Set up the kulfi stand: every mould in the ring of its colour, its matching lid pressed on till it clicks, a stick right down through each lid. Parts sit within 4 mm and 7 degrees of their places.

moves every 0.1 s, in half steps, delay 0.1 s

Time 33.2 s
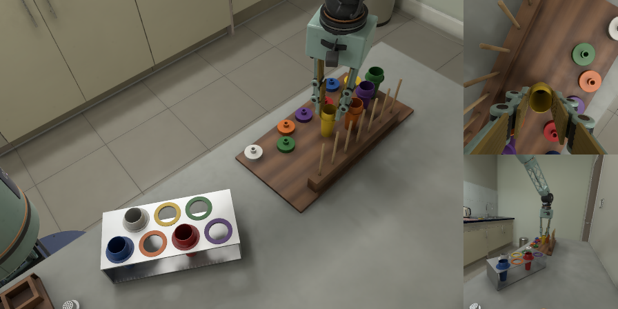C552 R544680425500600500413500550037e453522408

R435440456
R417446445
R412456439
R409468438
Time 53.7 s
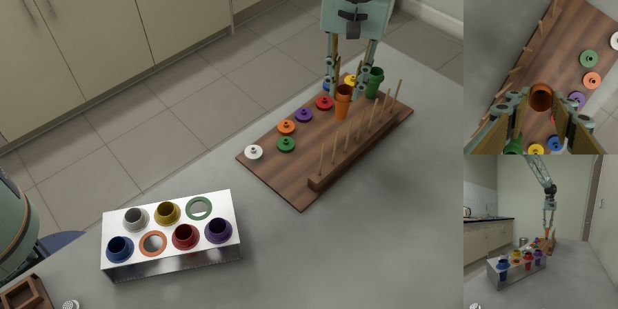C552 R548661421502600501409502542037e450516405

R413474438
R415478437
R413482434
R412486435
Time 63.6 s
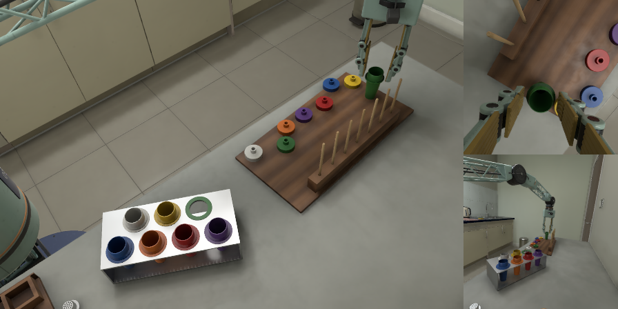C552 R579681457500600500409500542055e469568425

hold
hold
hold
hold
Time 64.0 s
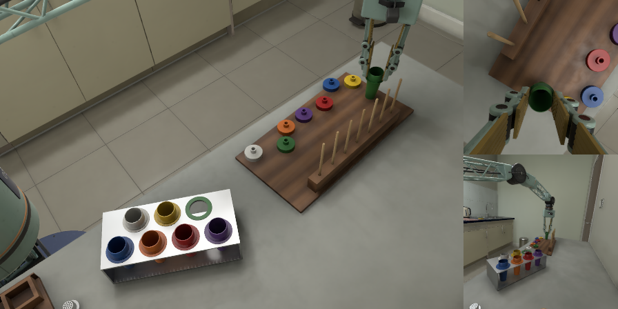C552 R579681457501600500409501542037e469567426

hold
hold
R493482495
R484462488
R467444473
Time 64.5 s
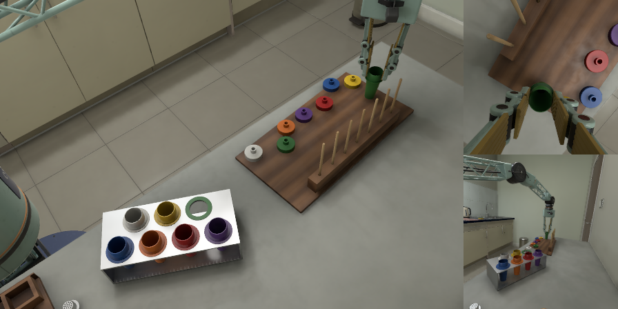C552 R578677456501600500409501542037e467562425

R453446460
R437450448
R428454439
R420462434
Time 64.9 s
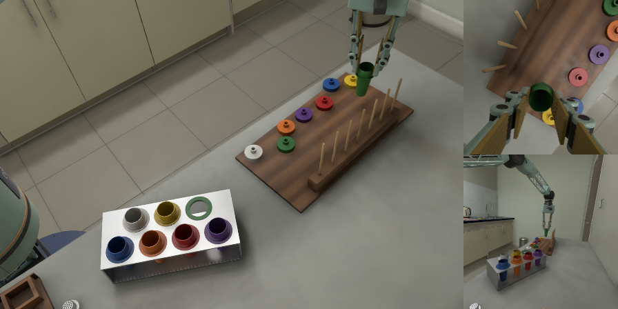C552 R567668447502600500409502542037e461543420

R417466432
R415472433
R416476430
R416480430
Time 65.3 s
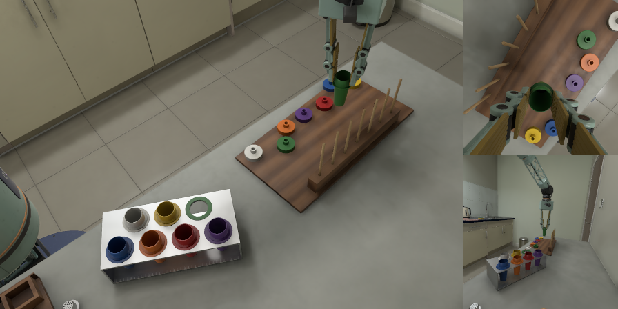C552 R547661431503600501409502542037e447514410

R416484430
R416488430
R414490431
R415492428
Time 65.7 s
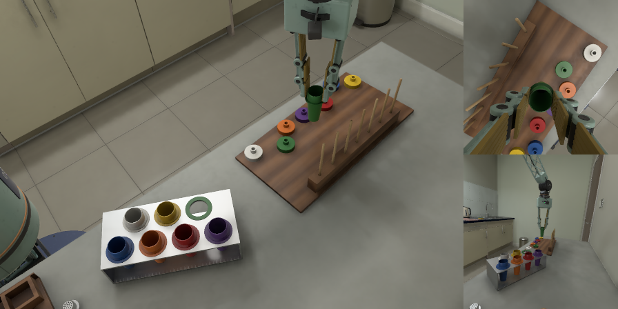C552 R529658416503600501409502542037e436499401

R416494430498500505500
R416496430
R416498430
R416500430
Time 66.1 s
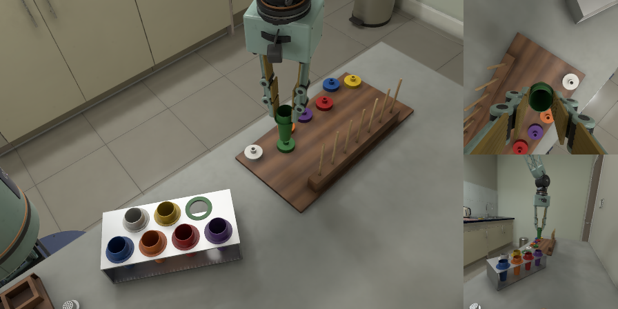C552 R511657401502600501409502542037e427488393

R415500428
R415500428
R416500430
R416500430
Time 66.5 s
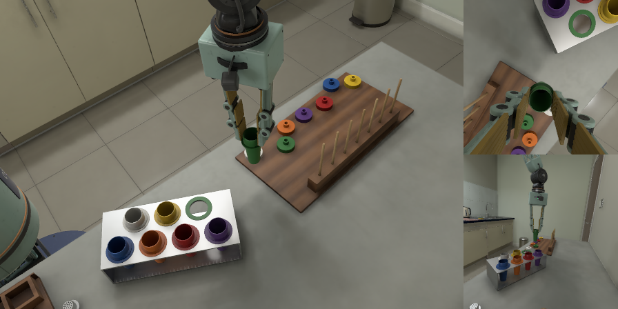C552 R492657386502600501409502542037e417480384

R415500428
R415500428
R419500431
R431500440
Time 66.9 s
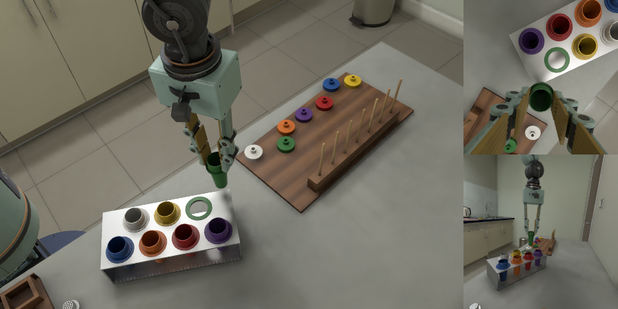C552 R474657371502600501409501542037e408473375

R451502456
R472502474
hold
hold
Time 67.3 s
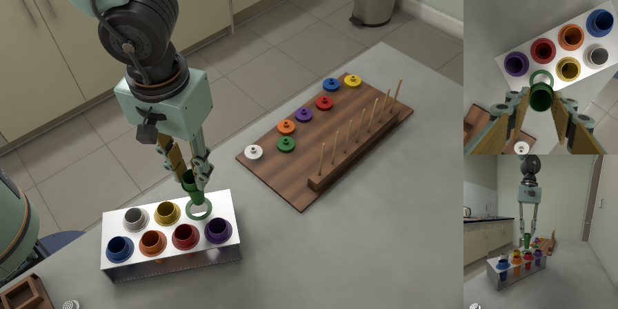C552 R466657365501600501409501542037e405471371

R503502501
hold
hold
R499516494
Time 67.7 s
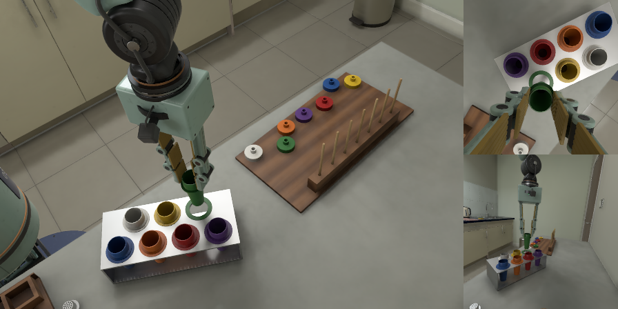C552 R466657365500600500409500542037e405472372

R499532489
R500552491
R498560496
R499564498
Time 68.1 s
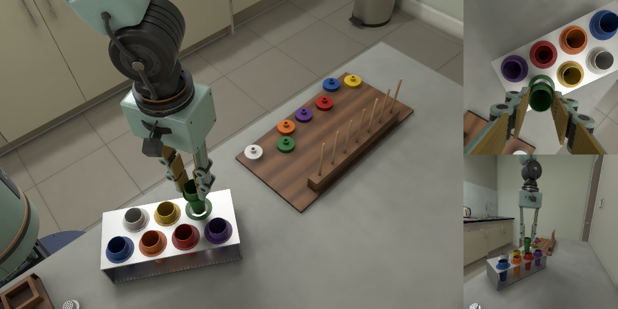C552 R466667363500600500409500542037e413477370

R499560498500500500500
R498546501
R500532500
R500520500
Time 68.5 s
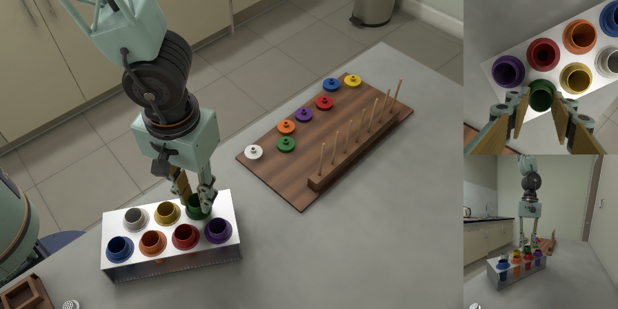C552 R466677363500600500409499542037e422484369

R500514500
R500508500
hold
hold
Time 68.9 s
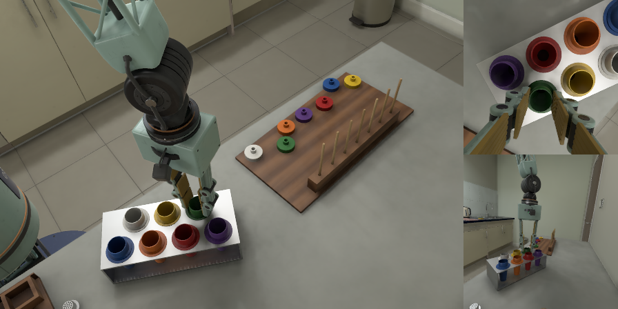C552 R466679363500600500409500542037e423485369

R500502500500500500512
hold
hold
hold
R500488500
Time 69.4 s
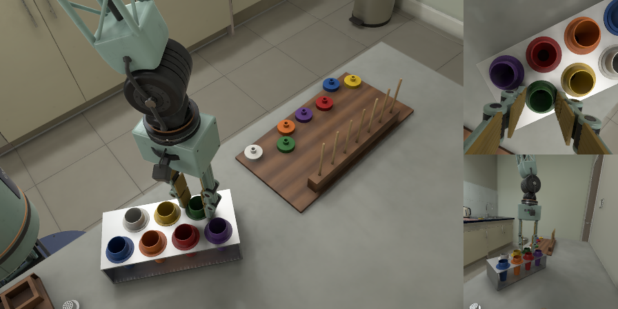C552 R466679363500600500409500542049e423485369

R500468500
R504450507
R511444517
R524456539500500500480
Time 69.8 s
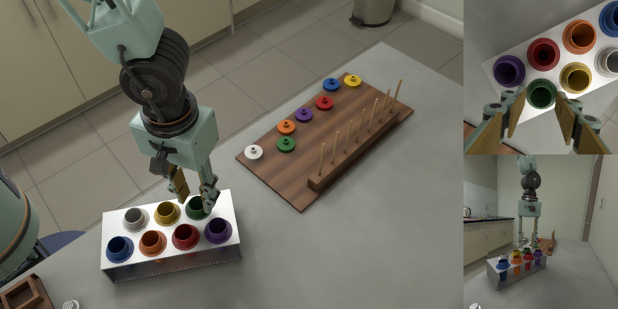C552 R466673364500600500409500542049e418481369

R540480565
R553500585
R560510593
R560514593
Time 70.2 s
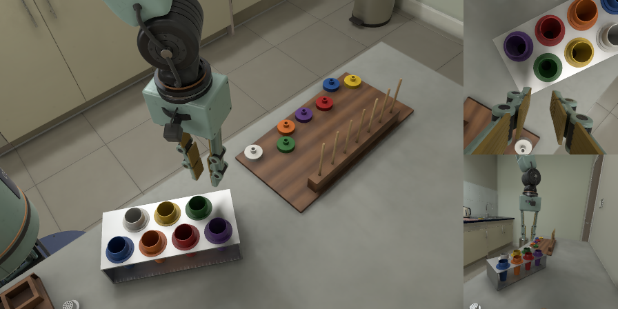C552 R476668378500600499409500542029e419481382

R559520591
R556530590
R555538588
R551554581
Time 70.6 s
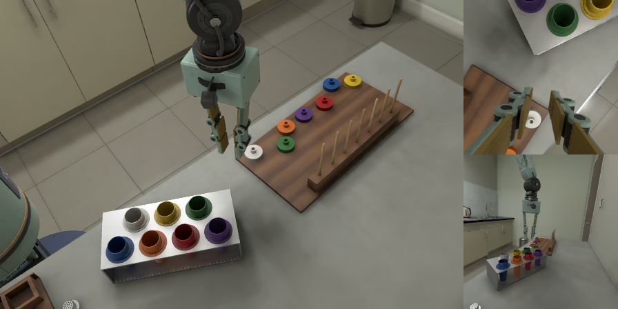C552 R486672395499600499409500542029e425487391

R546568571504500498500
R533568552
R518558529
R506538511
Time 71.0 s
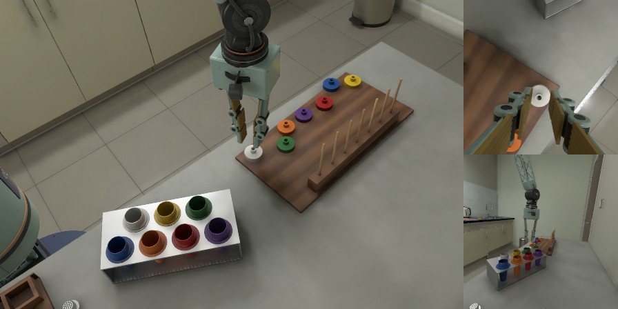C552 R496686411498600499409499542029e438501402

R501518502
hold
hold
hold
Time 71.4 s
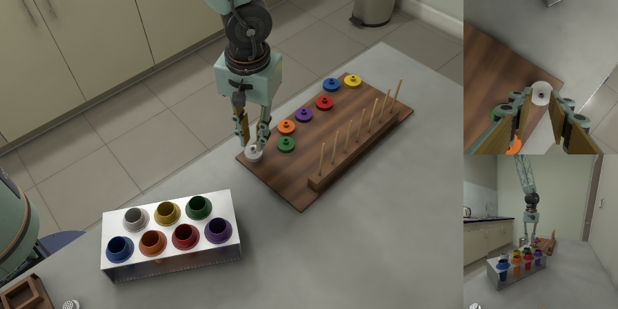C552 R497689411500600500409500542029e439502402

R501514502
R501526502
R501532502
R500528500
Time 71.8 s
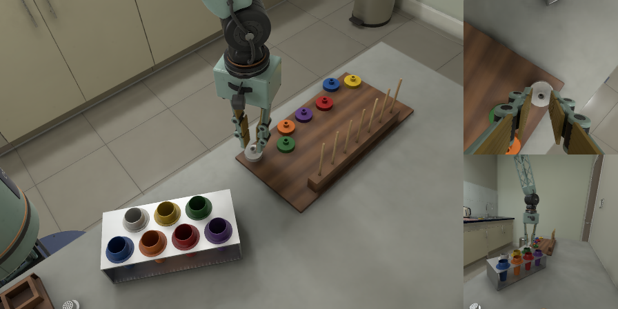C552 R497693412500600500409500542029e442505403

R500520500
R500512500
hold
R500502500
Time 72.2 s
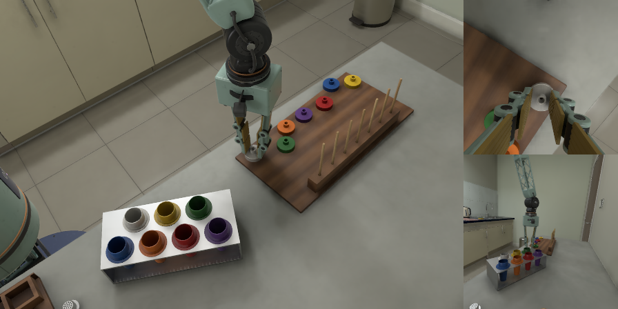C552 R497697412500600500409500542029e443507403

R500502500500500500480
hold
hold
hold
hold
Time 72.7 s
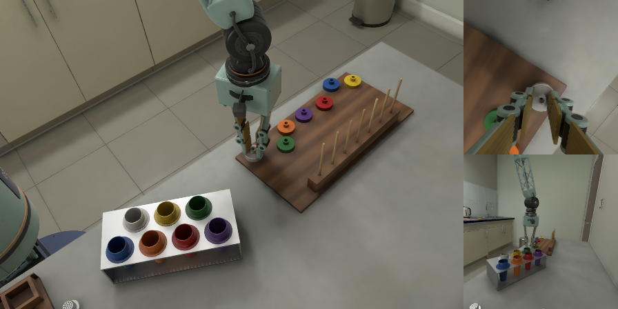C552 R497697412500600500409500542013e443507403

hold
hold
hold
R496478497
R491456491
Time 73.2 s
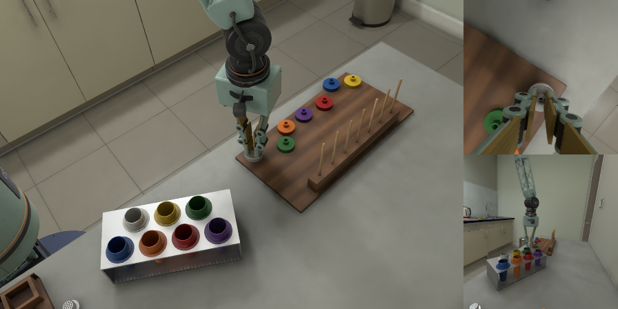C552 R496695411500600500409500542013e442506403

R474432478
R458424466
R440424453
R431434445
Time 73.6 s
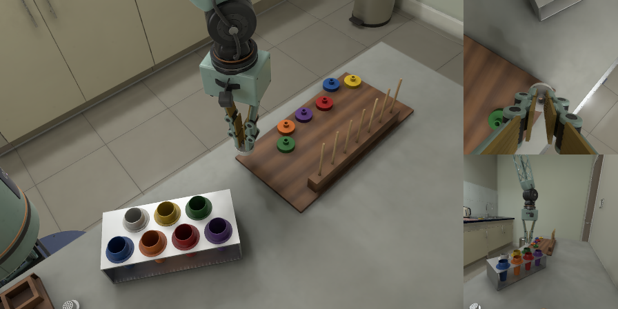C552 R488680405502600501409501542013e431492397

R425450438
R420458434
R418466433
R415472433
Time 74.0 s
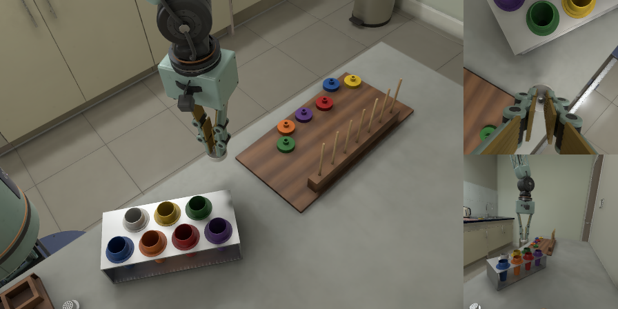C552 R474671393502600501409501542013e421483390

R414480431
R413486429
R414490431
R414496431
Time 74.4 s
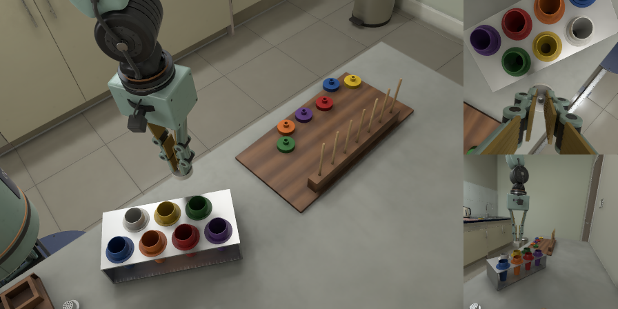C552 R453667377502600501409501542013e408473378

R414498431
R418502433
R433500448
R453502464
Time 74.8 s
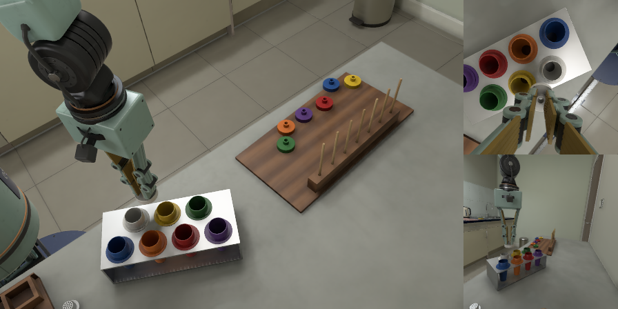C552 R437666363502600501409501542013e401469368

R477502483
hold
hold
hold
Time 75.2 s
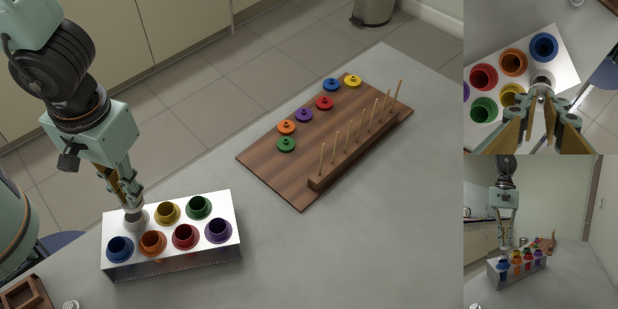C552 R434667361500600500409500542013e401469367

hold
hold
R494512489
R490522482
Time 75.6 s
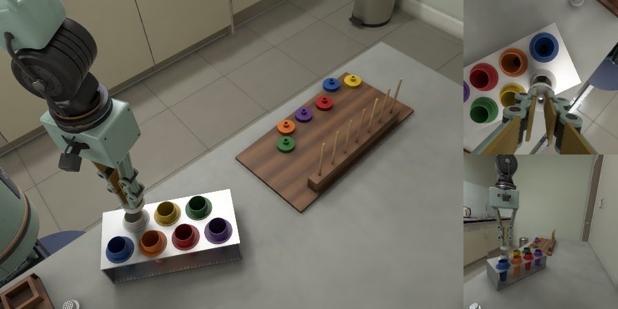C552 R433667361500600500409500542013e401470366

R492524482
R494520489
R497516495
R499516498
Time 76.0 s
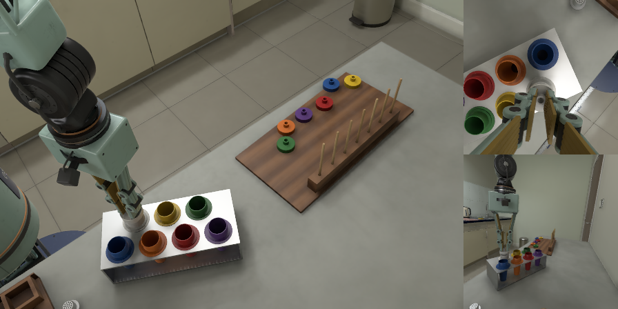C552 R432672358500600500409500542013e406473363

R500514500
R500512500
R500508500
hold
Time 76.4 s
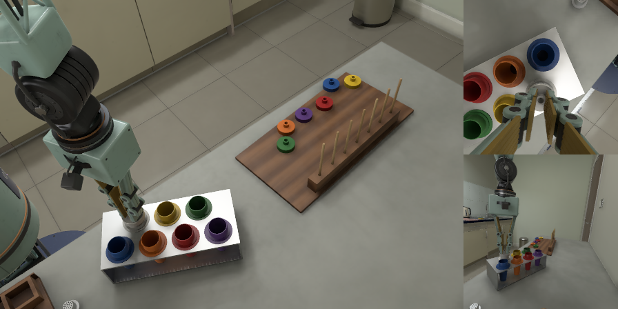C552 R432675358500600500409500542013e408474363

hold
hold
R500502500
R500506500
R500508500
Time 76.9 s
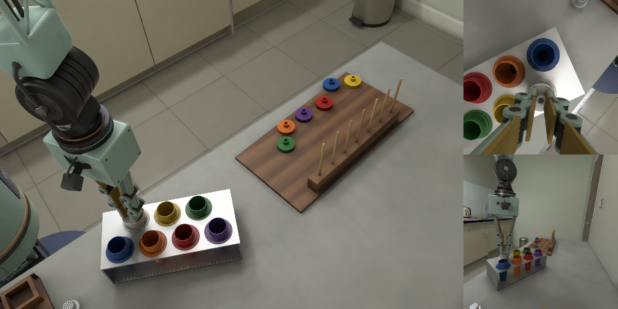C552 R432675358500600500409500542013e409475363

R500508500
R500512500
R500514500
hold
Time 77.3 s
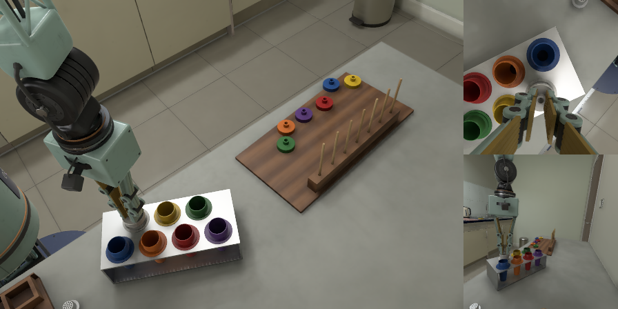C552 R432675358500600500409500542013e409475363

hold
R500500500
hold
hold
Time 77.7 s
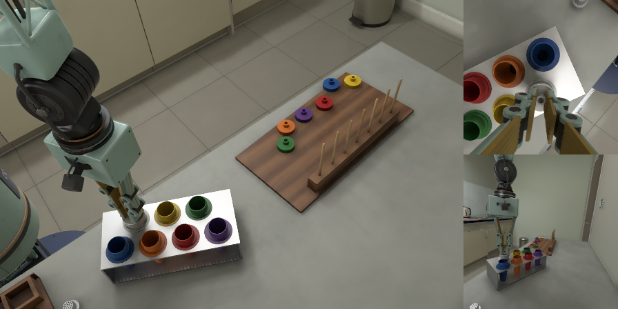C552 R432675358500600500409500542013e409475363

hold
hold
R500500500500500500516
hold
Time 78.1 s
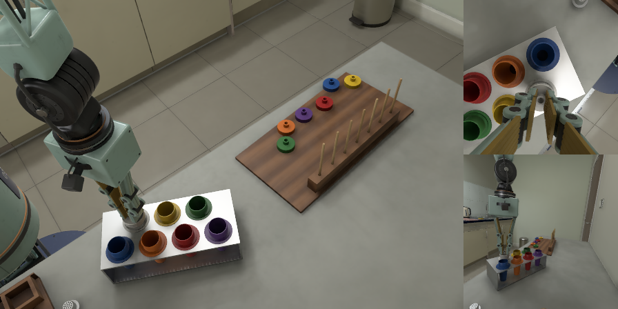C552 R432675358500600500409500542013e409475363

hold
hold
hold
hold
R500498500
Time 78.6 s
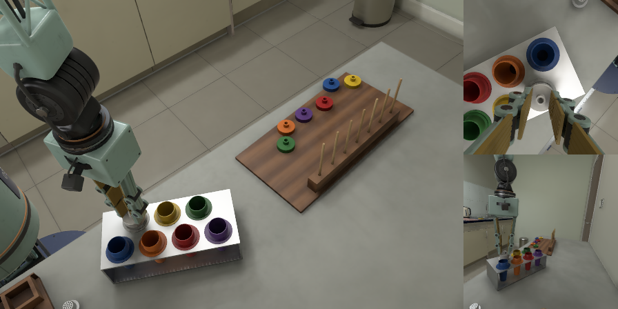C552 R432675358500600500409500542029e409475363

R500484500
R506468503
R523462517
R547470531
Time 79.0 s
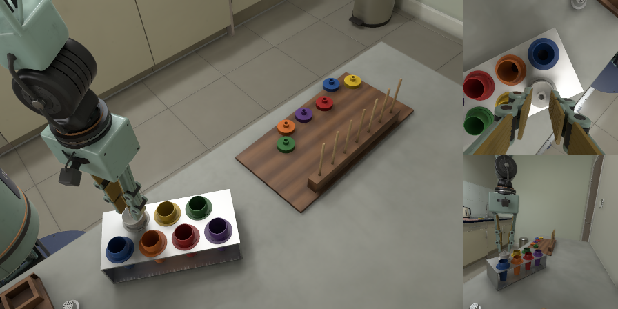C552 R434670359500600500409500542029e404471365

R573486549
R587496559
R593502565
R594504567
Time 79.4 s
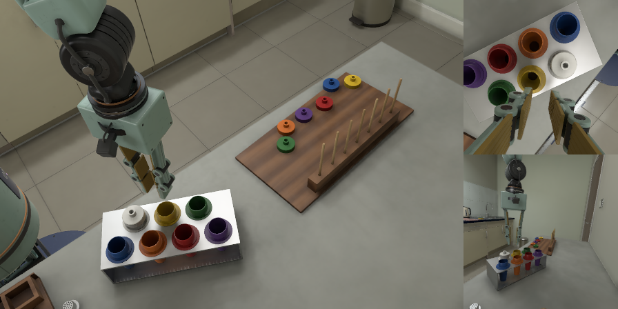C552 R451668371499600499409499542029e409474375

R596506566
R596508566
R596510566
R594514567
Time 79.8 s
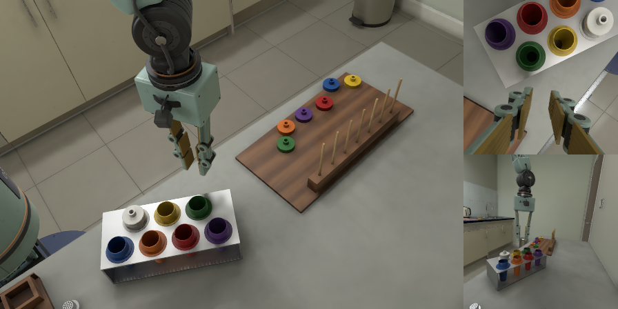C552 R471669385498600499409499542029e418480385

R594516567
R593518565
R595522564
R594528563
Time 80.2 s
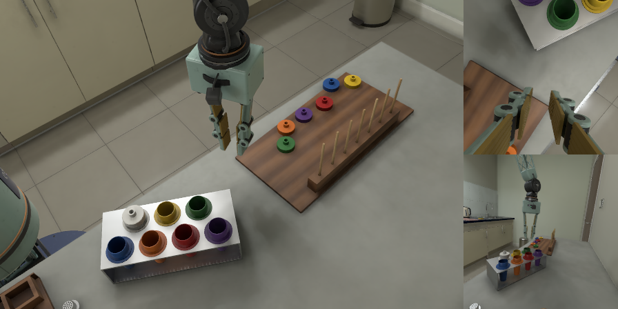C552 R489672397498600499409499542029e426487391

R592532564
R588538561
R585548558
R576556552
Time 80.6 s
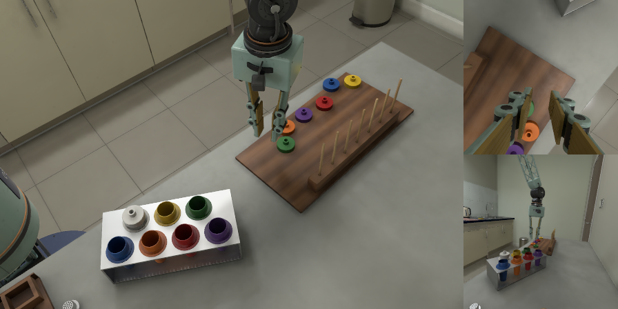C552 R510680412497600499409498542029e440503401

R552554536
R528544519
R510526506
hold
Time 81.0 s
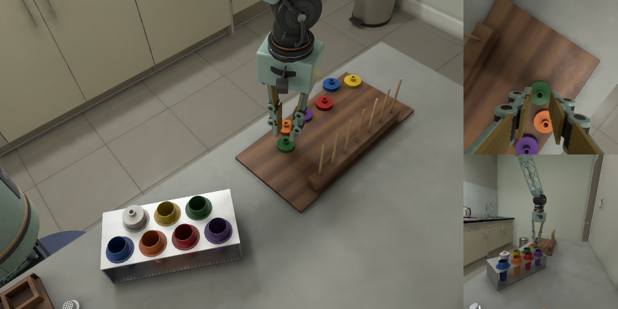C552 R517689417498600499409499542029e446511405

hold
hold
R501512497
R500524500
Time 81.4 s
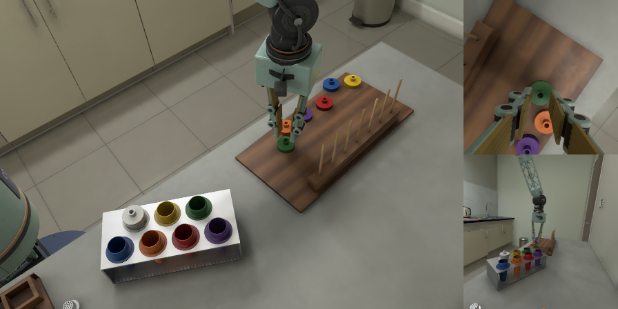C552 R517690417500600500409500542029e447512404

R500532500
R500528500
R502518499
R500512500
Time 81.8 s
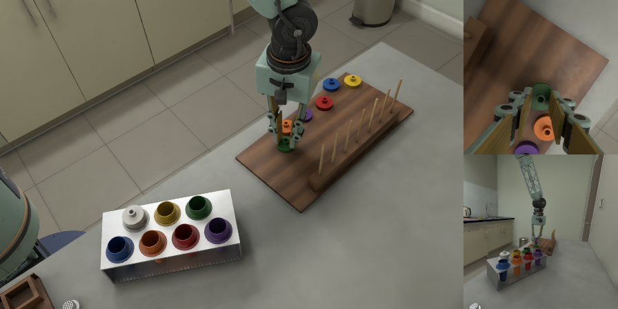C552 R517696417500600500409500542029e449516405

R500506500
hold
R500500500
R500500500499500498480
